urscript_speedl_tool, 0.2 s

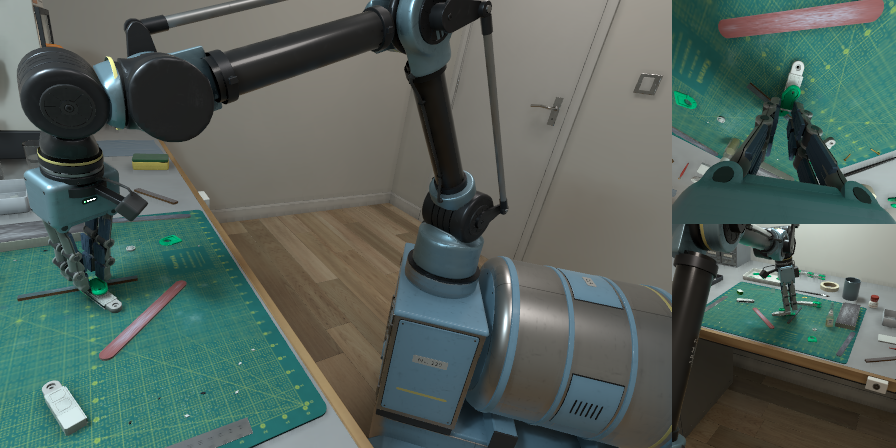R -323 320 462, -15 98 15, -48 6 -87, 18. Camera 371, 5 41 91, 99 -12 0

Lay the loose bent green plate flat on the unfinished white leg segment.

speedl(in_tool([0.005, 0.004, 0.019, 0.00, 0.00, 0.00]), a=5)
rq_move(226)
